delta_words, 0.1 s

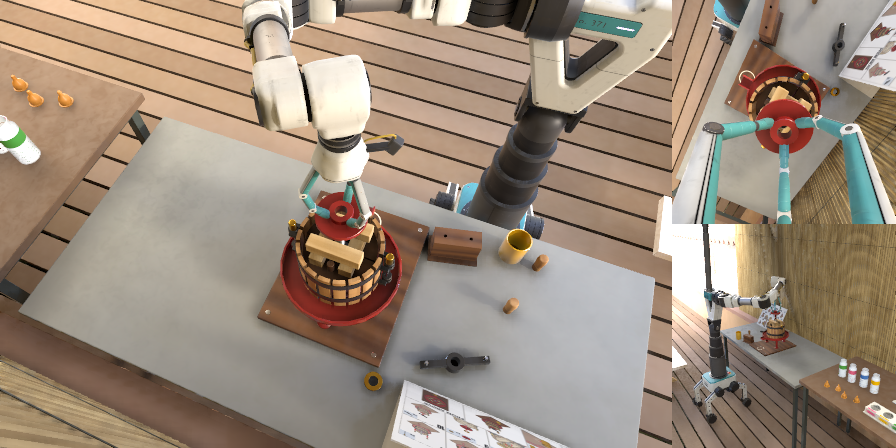R -5 734 428, 1 100 0, -37 0 -93, 36, tips 0 -24 199, 21 13 199, -22 13 199. Base. Camera 1091, -2 88 48, 100 2 0

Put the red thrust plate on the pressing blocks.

R left 5 down 7 away 1 tipaway 0 close 15t500515495i479490493m521489493 B500500500
